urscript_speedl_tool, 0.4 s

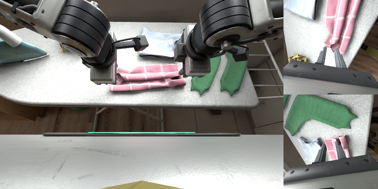R 125 342 249, 0 95 30, 1 30 -95, 30. L -84 340 229, 0 95 31, 0 31 -95, 27. Base. Head 0 66. Camera 1275, 0 91 41, 100 0 0

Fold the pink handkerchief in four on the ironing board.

speedl(in_tool([0.001, -0.032, -0.020, -0.54, 0.00, 0.00]), a=5) # right
rq_move(186) # right
speedl(in_tool([-0.005, -0.031, -0.016, -0.55, 0.00, 0.01]), a=5) # left
rq_move(192) # left
set_base([0.000, 0.000, 0.000])
set_head([0.00, 0.00])
